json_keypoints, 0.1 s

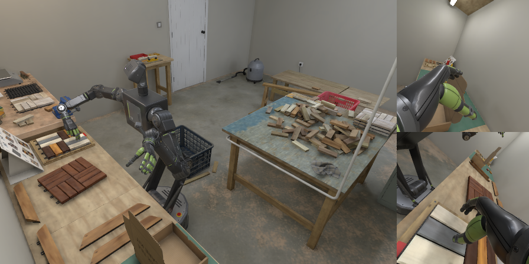R 366 -446 94, 3 11 -99, 1 99 11, 63, tips 13 6 126, 24 84 126, 6 84 126, -10 40 66, -21 39 60. L 393 498 414, 92 20 -35, 8 -94 -35, 96, tips 15 12 123, 21 -106 124, 4 -106 125, -13 -107 122, -28 -104 102. Base. Camera 771 1291 1126, -58 -61 -54, -73 68 1
{"right": {"points": [362.5, -459.5, 213.5, 365.8, -487.6, 89.8, 366.4, -405.1, 98.9], "thumb": [12.8, 5.9, 125.6], "index": [23.7, 83.9, 125.8], "middle": [6.4, 83.9, 125.6], "ring": [-10.1, 39.9, 66.1], "little": [-21.0, 39.3, 59.6]}, "left": {"points": [282.9, 473.7, 455.5, 397.3, 443.9, 393.9, 388.3, 552.4, 434.1], "thumb": [15.1, 12.0, 123.1], "index": [21.1, -105.7, 124.2], "middle": [4.0, -106.3, 125.3], "ring": [-12.5, -106.9, 121.6], "little": [-28.2, -104.4, 102.2]}, "base": [0.0, 0.0, 0.000]}

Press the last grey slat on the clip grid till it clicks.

{"right": {"points": [349.6, -450.9, 258.7, 364.8, -485.5, 137.8, 364.6, -404.8, 141.7], "thumb": [14.3, 7.8, 124.9], "index": [23.7, 84.2, 125.8], "middle": [6.4, 84.2, 125.6], "ring": [-10.2, 39.9, 66.2], "little": [-21.4, 39.3, 58.9]}, "left": {"points": [281.3, 474.8, 455.4, 395.8, 444.9, 394.1, 386.7, 553.5, 433.9], "thumb": [15.0, 11.9, 123.1], "index": [21.1, -105.6, 124.2], "middle": [4.0, -106.2, 125.3]}, "base": [-0.1, 0.0, 0.000]}
